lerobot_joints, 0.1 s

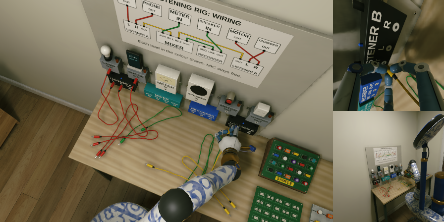R joints 28 35 -6 100 95 37 77, 667 -219 109, 81 15 -56, -58 21 -78, 9, tips 0 -11 131, 12 6 131, -11 7 131. Torso joints 460. Base. Camera 199 -92 1282, 35 13 -93, 38 -92 1
{"j1.pos": 28.1, "j2.pos": 35.4, "j3.pos": -5.7, "j4.pos": 100.0, "j5.pos": 95.4, "j6.pos": 36.8, "j7.pos": 76.9, "grip.pos": 6, "thumb_x.pos": 0.0, "thumb_y.pos": -11.5, "thumb_z.pos": 131.4, "index_x.pos": 11.7, "index_y.pos": 5.9, "index_z.pos": 131.3, "middle_x.pos": -11.2, "middle_y.pos": 6.7, "middle_z.pos": 131.0, "t1.pos": 460.5, "forward.pos": 0.0, "left.pos": 0.0, "turn_left.pos": 0.0}

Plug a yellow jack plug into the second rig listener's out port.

{"j1.pos": 28.1, "j2.pos": 35.3, "j3.pos": -5.3, "j4.pos": 100.9, "j5.pos": 98.3, "j6.pos": 36.3, "j7.pos": 74.8, "grip.pos": 0, "thumb_x.pos": 0.0, "thumb_y.pos": -11.0, "thumb_z.pos": 131.4, "index_x.pos": -3.5, "index_y.pos": 3.3, "index_z.pos": 121.2, "middle_x.pos": 2.8, "middle_y.pos": 3.3, "middle_z.pos": 121.1, "t1.pos": 460.5, "forward.pos": 0.2, "left.pos": -0.1, "turn_left.pos": 0.0}
